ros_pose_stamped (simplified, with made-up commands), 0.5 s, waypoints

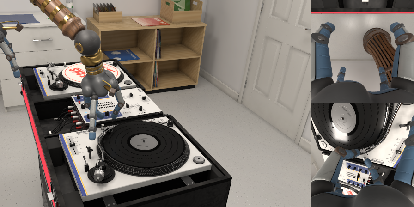R 558 -486 83, 18 -17 -97, -12 97 -19, 27, tips 0 -23 179, 146 0 157, 0 24 178, -146 0 157. L 496 -45 197, 0 0 -100, 0 -100 0, 195, tips 0 110 179, 110 0 179, 0 -110 179, -110 0 179. Camera -405 -970 690, 85 27 -46, 34 -94 8
right_pose: {position: {x: 0.5578, y: -0.4859, z: 0.0833}, orientation: {x: -0.068, y: 0.990, z: -0.092, w: 0.083}}
right_gripper: {position: 0.0272}
right_thumb: {thumb_x: 0.0000, thumb_y: -0.0225, thumb_z: 0.1787}
right_index: {index_x: 0.1460, index_y: 0.0000, index_z: 0.1572}
right_middle: {middle_x: 0.0000, middle_y: 0.0242, middle_z: 0.1783}
right_ring: {ring_x: -0.1462, ring_y: 0.0000, ring_z: 0.1574}
left_pose: {position: {x: 0.4956, y: -0.0451, z: 0.1973}, orientation: {x: -1.000, y: 0.000, z: 0.001, w: 0.001}}
left_gripper: {position: 0.1954}
left_thumb: {thumb_x: 0.0000, thumb_y: 0.1098, thumb_z: 0.1788}
left_index: {index_x: 0.1099, index_y: 0.0000, index_z: 0.1788}
left_middle: {middle_x: 0.0000, middle_y: -0.1098, middle_z: 0.1788}
left_ring: {ring_x: -0.1098, ring_y: 0.0000, ring_z: 0.1788}

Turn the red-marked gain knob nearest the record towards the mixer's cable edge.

right_pose: {position: {x: 0.6373, y: -0.3601, z: 0.0615}, orientation: {x: 0.138, y: 0.987, z: -0.014, w: 0.076}}
right_thumb: {thumb_x: 0.0000, thumb_y: -0.0237, thumb_z: 0.1788}
right_index: {index_x: 0.1464, index_y: 0.0000, index_z: 0.1575}
right_middle: {middle_x: 0.0000, middle_y: 0.0233, middle_z: 0.1791}
right_ring: {ring_x: -0.1458, ring_y: 0.0000, ring_z: 0.1573}
left_pose: {position: {x: 0.4956, y: -0.0453, z: 0.1970}, orientation: {x: -1.000, y: 0.000, z: 0.000, w: 0.000}}
